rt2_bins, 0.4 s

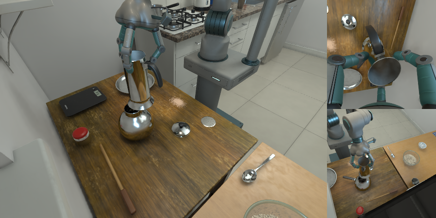R 583 104 1094, 28 5 -96, 89 -38 24, 74, tips 0 -46 178, 40 23 178, -42 23 178. Camera 811 539 1345, -44 -58 -68, -77 63 -4

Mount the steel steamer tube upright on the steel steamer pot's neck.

0 143 106 119 128 128 125 173 128 128 128 128 128 128 128 128 128
